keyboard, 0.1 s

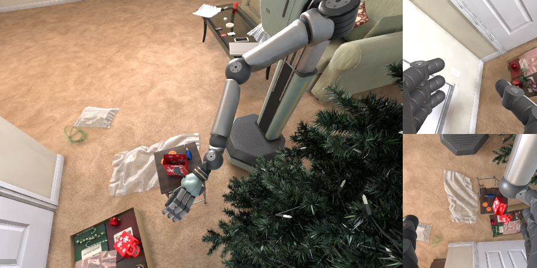R 129 166 762, 0 100 0, 30 0 -96, 126, tips 0 -75 145, 23 74 147, 0 74 147, -23 74 147. L -132 680 146, -68 25 -69, -32 75 58, 62, tips 0 41 145, 23 -39 147, 0 -39 147, -23 -39 147. Camera 1578, -2 82 57, 100 3 0

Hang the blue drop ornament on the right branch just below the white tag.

L> f7 w10 e5 l1
